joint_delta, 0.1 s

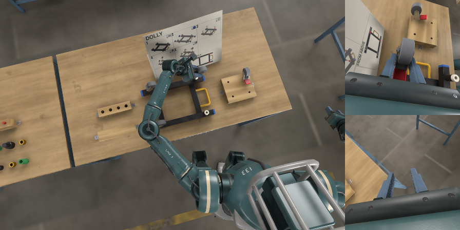R joints 84 100 -73 138 -119 75 62, 393 -421 1060, 64 -25 -73, -36 -93 0, 38. L joints 91 47 -92 67 -48 65 -65, 600 217 1013, 18 -69 -70, -97 -26 1, 30. Torso joints 389. Base. Camera 196 344 1990, 17 0 -98, 2 -100 0

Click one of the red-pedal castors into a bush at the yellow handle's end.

L498500500499500498498470 B500500500
